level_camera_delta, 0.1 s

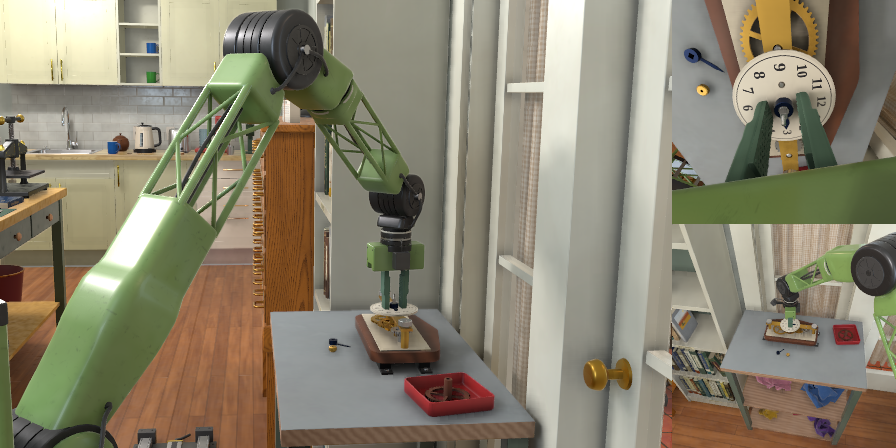R 127 438 1558, 0 100 0, 96 0 27, 27. Base. Camera 526, 0 16 99, 100 -1 0

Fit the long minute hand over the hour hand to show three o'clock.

R500498500500500500505 B500500500
